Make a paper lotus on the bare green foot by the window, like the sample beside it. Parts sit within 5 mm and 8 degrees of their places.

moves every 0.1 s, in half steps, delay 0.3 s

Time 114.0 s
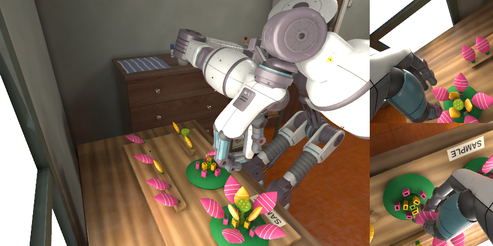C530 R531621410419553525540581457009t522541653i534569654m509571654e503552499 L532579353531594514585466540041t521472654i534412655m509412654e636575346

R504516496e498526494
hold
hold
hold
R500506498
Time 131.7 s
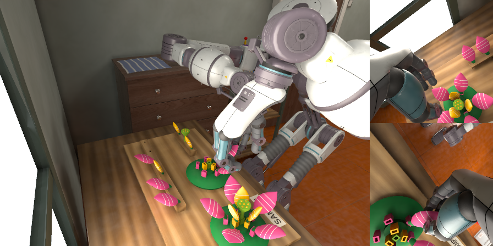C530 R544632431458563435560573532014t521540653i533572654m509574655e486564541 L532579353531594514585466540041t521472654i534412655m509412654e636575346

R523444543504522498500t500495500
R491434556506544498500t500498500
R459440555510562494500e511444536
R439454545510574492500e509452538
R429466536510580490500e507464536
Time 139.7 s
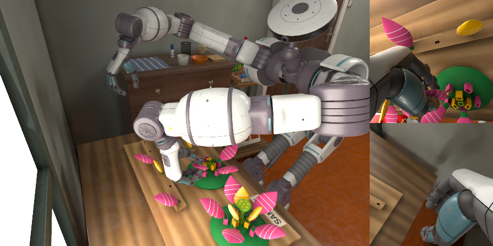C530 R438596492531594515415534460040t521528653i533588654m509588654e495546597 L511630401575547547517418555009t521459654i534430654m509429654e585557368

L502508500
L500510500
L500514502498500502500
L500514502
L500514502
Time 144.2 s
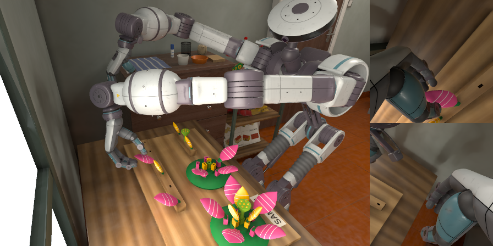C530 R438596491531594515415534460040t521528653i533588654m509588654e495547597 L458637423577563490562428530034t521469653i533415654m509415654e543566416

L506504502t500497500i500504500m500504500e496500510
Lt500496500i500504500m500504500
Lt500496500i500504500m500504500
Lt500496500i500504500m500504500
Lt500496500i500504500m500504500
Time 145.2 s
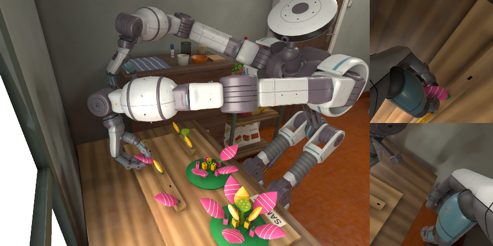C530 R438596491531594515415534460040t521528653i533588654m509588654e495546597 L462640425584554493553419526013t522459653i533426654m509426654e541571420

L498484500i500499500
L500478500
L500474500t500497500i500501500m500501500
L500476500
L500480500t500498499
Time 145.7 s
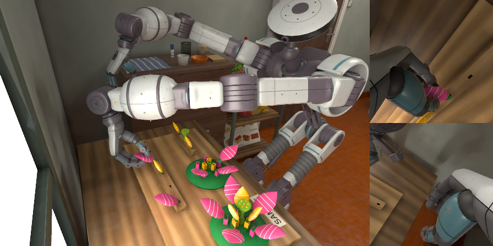C530 R438596491531594515415534460040t521528653i533588654m509588655e495546597 L462638425584554493553419526011t522458654i533427655m509427655e541571420

hold
hold
L500500500
hold
L500498500500502500500
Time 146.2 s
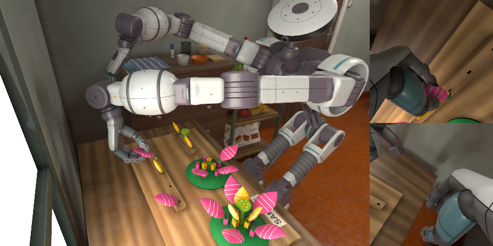C530 R438596491531594515415534460040t521528653i533588654m509588654e495546597 L462633425584554493553420526010t522457653i534428655m509428655e541568420

L506490502500504500500
L516480504500510500500
L536472507500524502500
Re500498500 L558470511500540506500e550432425
L578472514500550508500
L592476514500556506500
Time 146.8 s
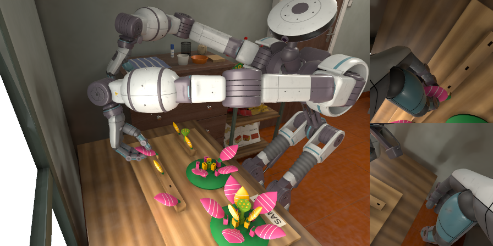C530 R438596492531594515415534460040t521528653i533588654m509588654e495546597 L464630425584554489555420523010t522457653i534428655m509428655e542566418

L602484512502554506500e574446412
L606492506502546504500e580452416
L602500498502534502500e572468426
L586508492502518500500e555488443
L562512491e541494459
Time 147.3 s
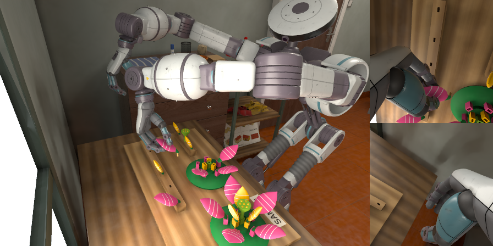C530 R438596492531594515415534460040t521528653i533588654m509588654e495546597 L485625427567558453564423495009t522457653i534428655m509428655e558550397

L532520495
L512518498
hold
hold
L500500500
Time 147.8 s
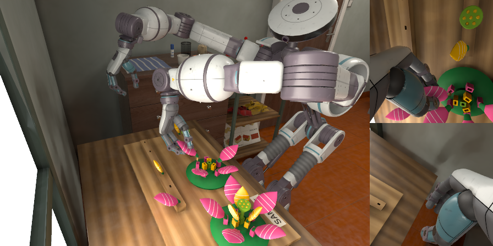C530 R439596491531594515415534460040t521528653i533588654m509588655e495546597 L502627425560559446563424487009t522457653i534428655m509428655e571545384

hold
L500502500
L498506498
L498508498
L500508498
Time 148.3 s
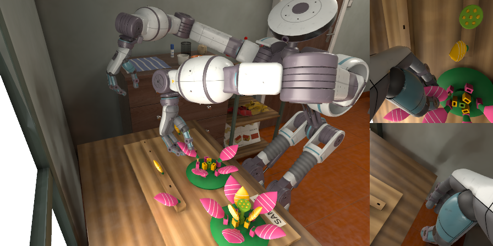C530 R439596491531594515415534460040t521528653i533588654m509588654e495546597 L502628425561559446563423487009t522457653i534428655m509428655e571546384

L502506498
L502504496
L500506498500500502500
L500508500
L502512500500500502500
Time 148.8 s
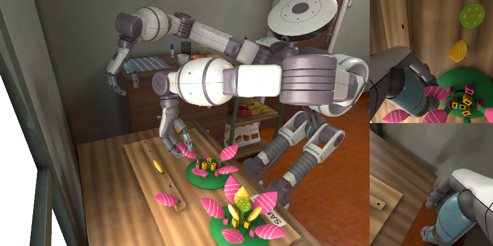C530 R438596491531594515415534460040t521528653i533588654m509588655e495546597 L502630425561559446563423487009t522457653i534428655m509428655e571547383

L502514500500500502500
L502514500500500502500
L500512500
L500508500
hold
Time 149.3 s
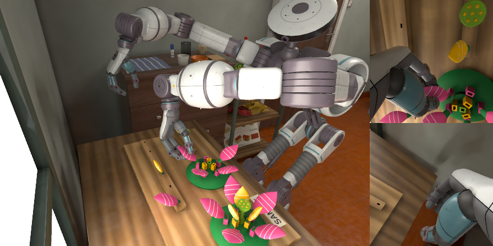C530 R438596491531594515415534460040t521528653i533588654m509588655e495546597 L502633424560560446564424487009t522457653i534428655m509428655e571548382

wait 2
L498500502t500499500
L496498502t500499500
L494496502t500501500i500499500m500499500
L492494500
L490494500t500502500i500498500m500498500
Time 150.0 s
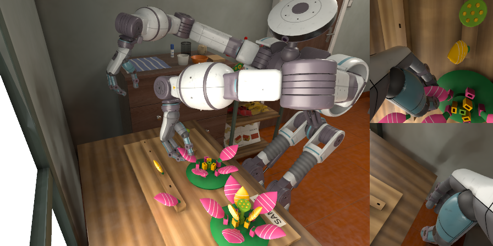C530 R438596491531594515415534460040t521528653i533588654m509588655e495546597 L502634424559560446565425487009t522457653i534428655m509428655e571549382

L488492502i500498500m500498500
L482488504t500505500i500494500m500494500
L474482505t500508500i500492500m500492500
L458470507t500510500i500490500m500490500e481484528
L440458505500498500500t500511500i500490500m500490500
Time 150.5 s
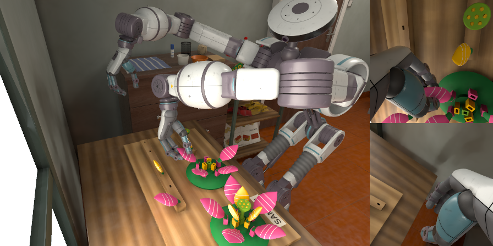C530 R438596491531594515415534460040t521528653i533588654m509588654e495546597 L500633425559560446564425487013t521459653i534426655m509426655e570549384

L422444484500492504500t500507500
L411442450500482508500
L420454408500468512500e492500510
L441474375500458516500e504502492
L463494359498452518500e517510474
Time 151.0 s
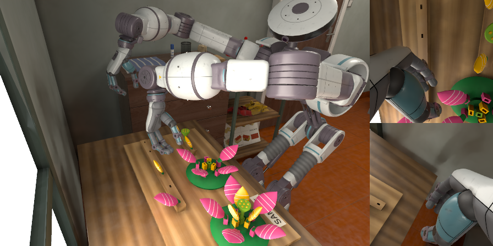C530 R438596492531594515415534460040t521528653i533588654m509588654e495546597 L487624425560560448565425489039t521472653i534413655m509413655e564547391

L479512354496450520500e525520461
L491528358494454518500e523526459
L499542368492460514500e527530461
L506552394494470510500e521526469
L510556422496482508500e521528469
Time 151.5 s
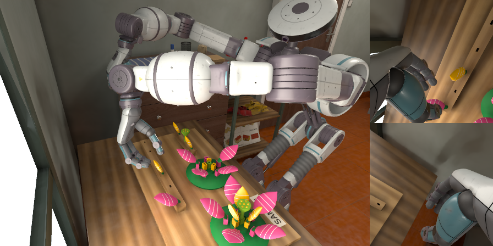C530 R439596491531594515415534460040t521528653i533588654m509588655e495546597 L473618396567569472574434515041t521473653i534412655m509412655e565549389

L511550454e515520478
L509536478498498502500e514516484
L506520494
hold
hold
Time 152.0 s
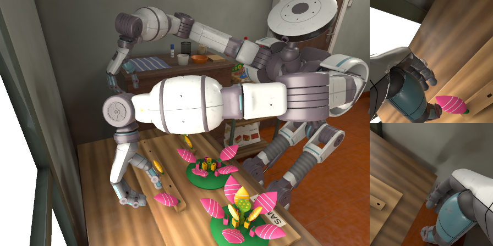C530 R438596491531594515415534460040t521528653i533588654m509588654e495546597 L475630372566573485573441534041t521473653i534412655m509412655e569556381

hold
L516512508506500488500t500497500i500503500m500502500
L530526513511500476500t500494500i500506500m500506500
L536534517515500468500t500494500
L532530515515500468500t500495500i500506500m500506500
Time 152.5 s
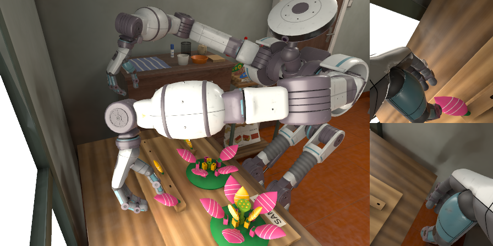C530 R438596491531594515415534460040t521528653i533588654m509588654e495546597 L475633372566573485573441535041t521473653i534412655m509412655e570557380

L528524513511500474500t500496500i500506500m500506500
L520518512508500482500t500496500i500506500m500506500
L512508506504500490500t500496500i500506500m500506500
L506504502t500495500i500506500m500506500
Lt500495500i500506500m500506500
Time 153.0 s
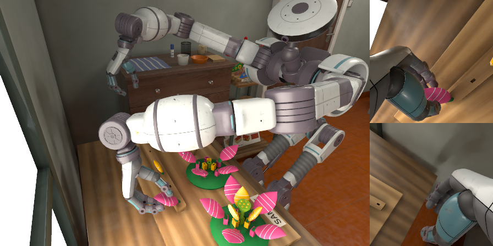C530 R438596491531594515415534460040t521528653i533588654m509588654e495546597 L485639376582556492556421527024t521465653i534421655m509421655e565565383

Lt500495500i500506500m500506500
Lt500495500i500507500m500506500
Lt500499499i500503499m500501499
Lt500498499i500501499m500500499
Lm500500499
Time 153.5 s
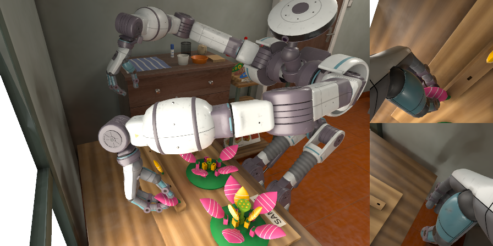C530 R438596491531594515415534460040t521528653i533588654m509588655e495546597 L486640376584554493554420526010t522459654i534429655m509429655e564567384

L500498500
L498496500
L498490500e498490504
L498486500e498488504
L498478500e500484504
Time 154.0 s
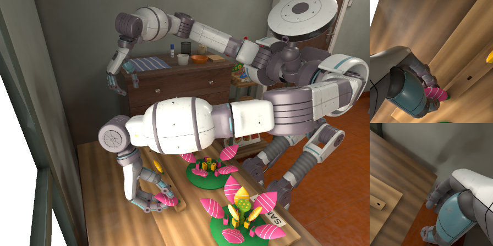C530 R438596491531594515415534460040t521528653i533588654m509588654e495546597 L486640376584554493554420526010t521459653i534430655m509430655e564567384

L500474498
L500470498
L502482500
L500490500
hold
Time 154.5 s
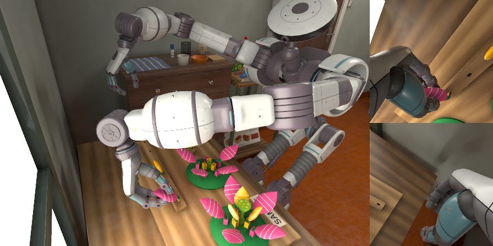C530 R438596491531594515415534460040t521528653i533588654m509588655e495546597 L485635376584554493554420526009t521459653i534430655m509430655e564563385

hold
hold
L502484502
L504466508500504500500
L517440528500518500500
L531424549500538500500e536434483
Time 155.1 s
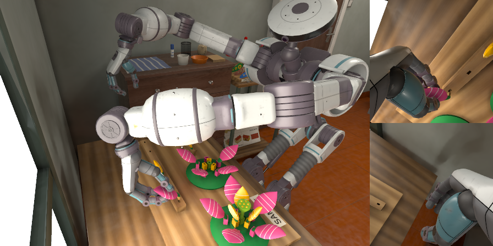C530 R438596491531594515415534460040t521528653i533588654m509588655e495546597 L485633376584554493554420526009t521459653i534430655m509430655e564562385

L546424569498558500500e551424477
L554440583498574500500e551430477
L558460587498580500500e553444475
L558470585498580500500e551452477
L558482583498580500500e549468475
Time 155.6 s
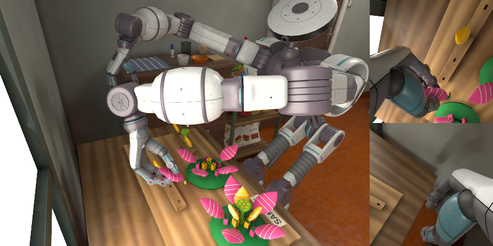C530 R438596491531594515415534460040t521528653i533588654m509588654e495546597 L491618384580554472559420512009t521459653i534430655m509430655e571550381

L560486585500582500500e547472477
L562494585500582500500e543482477
L562500587500580500500e541486477
L564512591500580500500e536490481
L564520595500578500500
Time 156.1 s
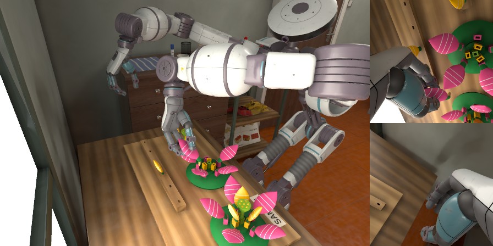C530 R438596491531594515415534460040t521528653i533588654m509588654e495546597 L504611404540553425553420472009t521459653i534430655m509430655e585539375

L560536599502570500500
L552552597502558500500
L536562583502536500500e466518515
L520562566502516498500
L505552540
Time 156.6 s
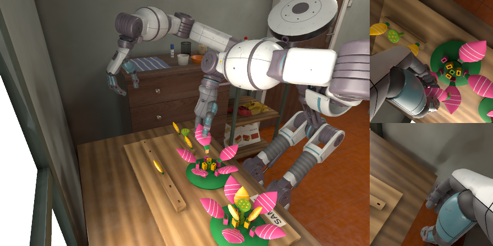C530 R439596492531594515415534460040t521528653i533588654m509588655e495546597 L518614428481552417524420445009t521459653i534430655m509430655e593537370

L500538518
L500520504
hold
hold
L500500502
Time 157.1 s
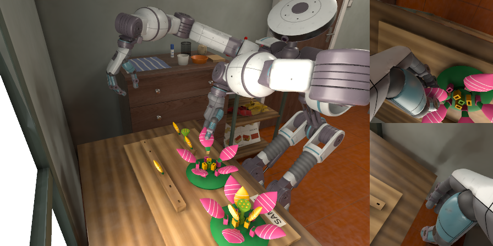C530 R438596492531594515415534460040t521528653i533588654m509588655e495546597 L522628442468553421514420441009t522459653i534430655m509430655e584542374

hold
hold
L496504498502500498500
L494508496
L494510496502500498500
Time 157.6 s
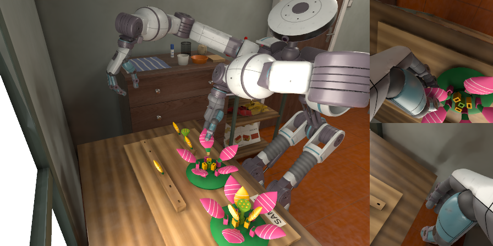C530 R438596492531594515415534460040t521528653i533588654m509588654e495546597 L522628442468553422514421441009t522459653i534430655m509430655e584543374

L496508498
L496506498
L498506498
L500508498
L500510498502502500500
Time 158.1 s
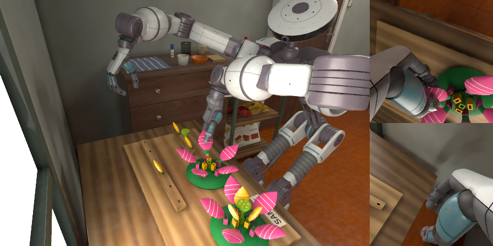C530 R438596491531594515415534460040t521528653i533588654m509588654e495546597 L521630442469555422512421440009t522459653i534430655m509430655e584544373

L500512498
L500514498502500500500
L502514500
L500510500502500500500
L500506500e502496500
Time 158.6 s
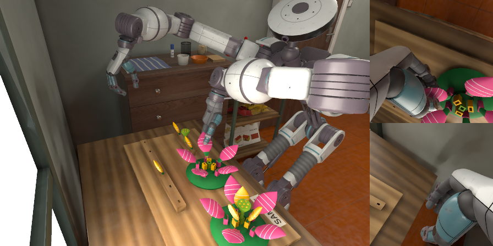C530 R438596491531594515415534460040t521528653i533588654m509588654e495546597 L521632441468555423512422439009t522459653i534430655m509430655e584546372

Le500494504
hold
hold
L500498502t500499500
L500496504
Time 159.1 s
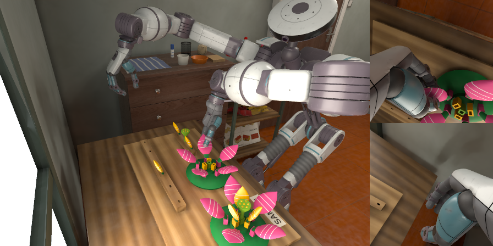C530 R438596491531594515415534460040t521528653i533588654m509588655e495546597 L521635441468556424512422438009t522459653i534430655m509430655e584546372

L500496506t500501500i500499500m500499500
L498494508
L498492510t500501500i500498500m500498500
L498490514t500502500
L496488518t500503500i500495500m500495500
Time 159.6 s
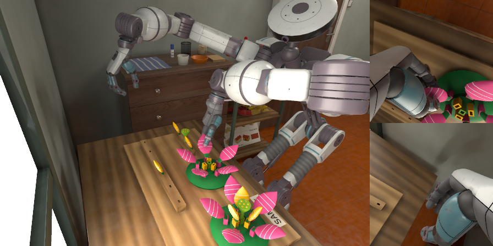C530 R438596491531594515415534460040t521528653i533588654m509588654e495546597 L521634442468556424512422438010t521459653i534430655m509430655e583546373

L497482524t500506500i500491500m500492500
L495472538t500509500i500489500m500489500
L489460556500498500500t500510500i500488500m500489500
L474450575504484500500t500508500i500491500m500491500e447468565
L460446587510466500500t500504500e440466577
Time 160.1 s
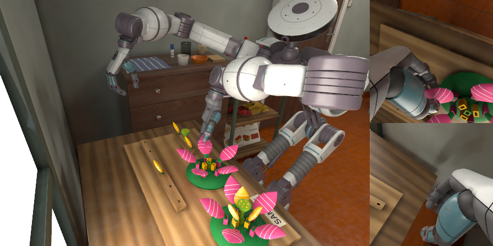C530 R438596491531594515415534460040t521528653i533588654m509588654e495546597 L520631446468556424512423438019t521463653i534425655m509424655e581544375

L448454575516446500500t500501500e444478571
L443466555520432502500t500499500e453494557
L445480535522426505500e465504541
L449488525522424507500e477508525
L452492517520424512500e484506516
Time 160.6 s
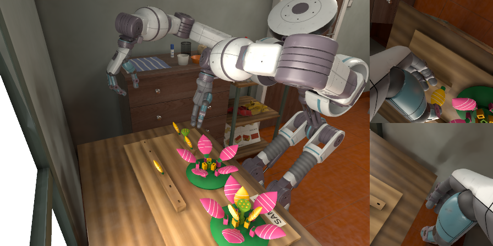C530 R438596492531594515415534460040t521528653i533588654m509588655e495546597 L513619464485561422526426438041t521473653i534412655m509412655e568537391

L454494513516426514500e488504512
L454498511514426516500e492500510
L456502509514426518500e494500508
L458504505510426520500e496496508
L460506503509426522500e496494510
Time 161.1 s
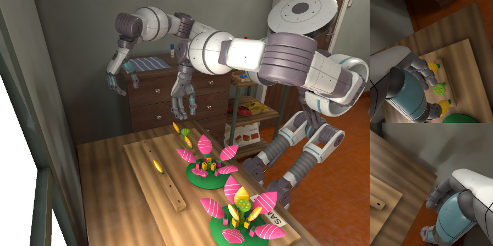C530 R438596491531594515415534460040t521528653i533588654m509588654e495546597 L502616472529574440568440458040t521472653i534412655m509412655e562539398

L462510505505426522500e492496514
L464512503503430522500e490494518
L466518503500440518500e488496520
L472522501500454516500e488500518
L484528500498472510500
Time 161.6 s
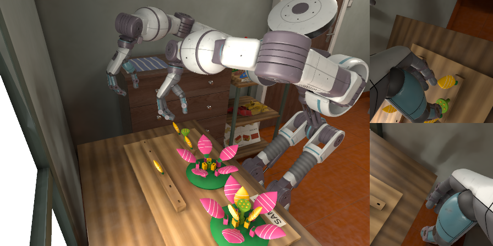C530 R439596491531594515415534460040t521528653i533588654m509588654e495546597 L492618475545585474589455509040t521472653i534412655m509412655e560538401

L492526500
L498518500
L498506500500500500500
L500500500
hold
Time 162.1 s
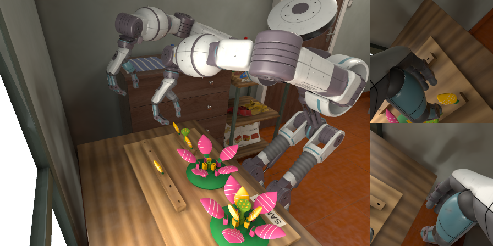C530 R438596491531594515415534460040t521528653i533588654m509588654e495546597 L486624476542590489585465540040t521472653i534412655m509412655e557539405

L502504500t500498500i500502500m500502500
L506518502t500495500i500505500m500505500
L510534504t500495500i500505500m500505500
L514546506t500495500i500506500m500505500
L516546506t500496500i500506500m500505500e494516498
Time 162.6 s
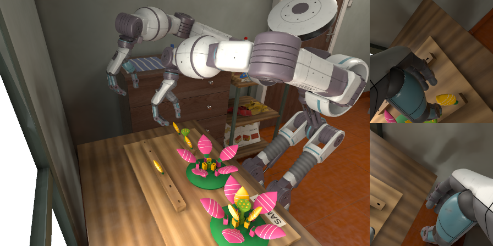C530 R438596491531594515415534460040t521528653i533588654m509588654e495546597 L486625476542590489585465540040t521472653i534412655m509412655e557540405

L516536506t500496500i500506500m500505500e496506502
L512524506t500496500i499506500m500506500e498504500
L506516504t500496500i499506500m500506500
Lt500495500i500506500m500506500
Lt500495500i500506500m500506500
